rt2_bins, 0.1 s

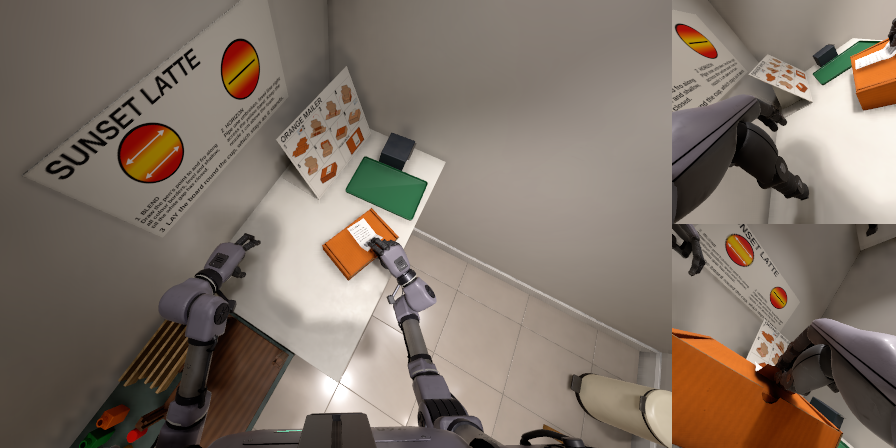R 436 -130 93, 69 48 -54, 45 31 84, 0, tips 15 41 124, 21 52 125, 5 52 125, -12 43 56, -28 40 51. L 380 261 173, 24 -9 -97, -91 33 -26, 90, tips 15 6 124, 25 -99 125, 5 -99 125, -11 -40 66, -27 -38 60. Base. Camera 216 -1 866, 36 -1 -93, -2 -100 0

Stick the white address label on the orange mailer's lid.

0 128 128 129 120 139 129 255 128 125 129 128 130 129 128 130 128 128 128 128 128 128 128 128 128 128 128 128 128 18 128 128 128 128 128 128 128 128 128 128 128 128 128 128 128 128 128 128
